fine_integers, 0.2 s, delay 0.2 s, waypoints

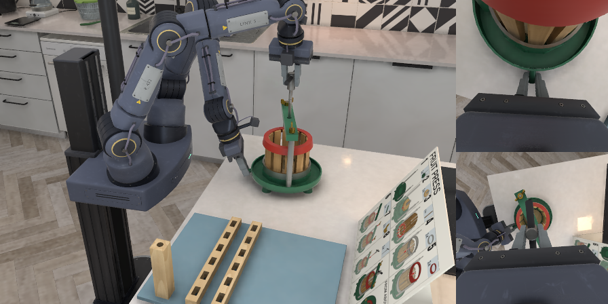R 528 -29 332, 4 25 -97, 99 -14 0, 23. L 403 -55 33, 36 7 -93, 19 -98 0, 13. Base. Camera 643 -1261 789, -21 85 -49, 97 23 -1
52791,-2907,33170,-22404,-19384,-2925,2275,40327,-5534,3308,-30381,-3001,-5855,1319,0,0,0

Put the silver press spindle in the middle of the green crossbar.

52749,-2942,28475,-22367,-19334,-2890,0,40339,-5492,3319,-30305,-2977,-5958,7,20,-20,0
